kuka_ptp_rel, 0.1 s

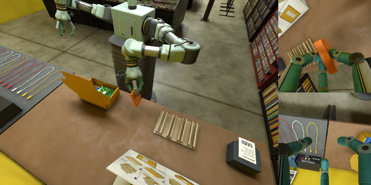R joints 123 74 -91 127 -125 129 112, 375 -372 339, 25 -7 -97, 26 97 0, 62, tips 0 -39 146, 34 20 147, -33 20 147. L joints 99 58 -95 126 -151 124 -59, 461 338 219, 29 31 -91, 19 -95 -26, 9, tips 0 19 146, 5 -8 143, -5 -8 143. Torso joints 416. Base. Camera 835 624 768, -53 -37 -76, -57 82 0

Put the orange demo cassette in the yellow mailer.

R: PTP_REL {A1 -0.02, A2 0.03, A3 0.01, A4 0.07, A5 0.01, A6 -0.03, A7 0.05}
R: GRIP(62.0)
L: PTP_REL {A1 1.21, A2 -5.39, A3 -2.22, A4 -1.44, A5 1.26, A6 0.08, A7 3.85}
L: GRIP(20.7)
